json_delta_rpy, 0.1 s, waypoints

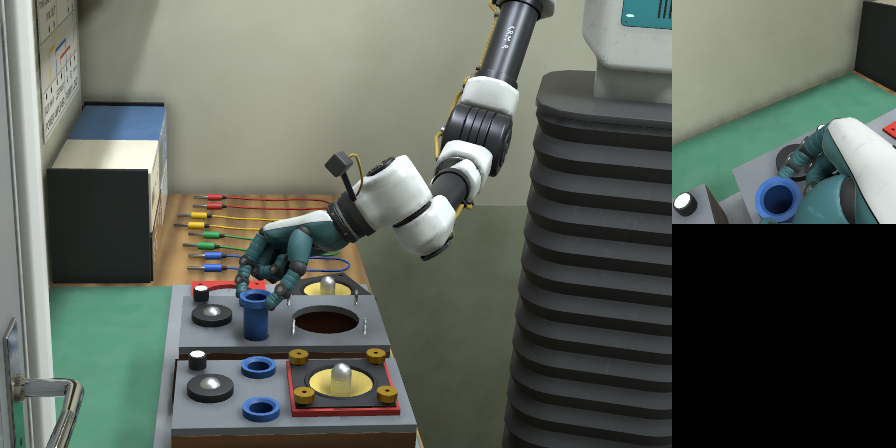R 577 -466 163, 60 -30 -74, -44 -90 0, 22, tips 15 20 124, 15 71 125, 7 45 63, -10 42 56, -22 41 51. Base. Camera 1743 -95 697, -92 -21 -34, -24 97 4

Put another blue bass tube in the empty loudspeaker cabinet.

{"arm": {"position": {"x": -0.7, "y": 0.4, "z": -15.8}, "rotation": {"roll": -0.1, "pitch": 0.1, "yaw": 0.0}, "grip": 0.07, "thumb": {"thumb_x": 1.9, "thumb_y": 15.9, "thumb_z": -3.1}, "index": {"index_x": 2.0, "index_y": -15.4, "index_z": -3.4}, "middle": {"middle_x": 0.0, "middle_y": 0.1, "middle_z": 0.0}, "ring": {"ring_x": -0.2, "ring_y": 0.2, "ring_z": -0.3}, "little": {"little_x": 0.4, "little_y": 0.0, "little_z": 0.0}}}
